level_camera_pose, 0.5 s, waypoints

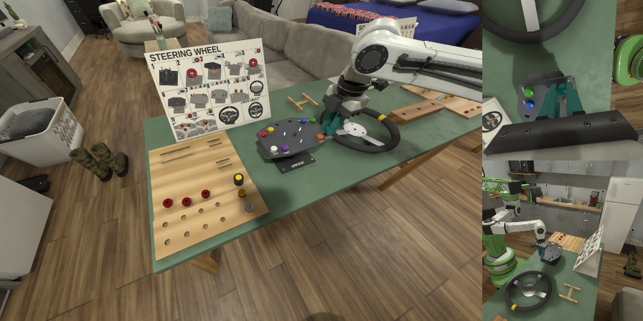R 276 332 396, 0 100 0, 39 0 -92, 17. Base. Camera 444, 0 78 63, 100 0 0
R569583349500600500539500408017 B500500500

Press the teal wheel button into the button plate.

R569586349500600500538500407008
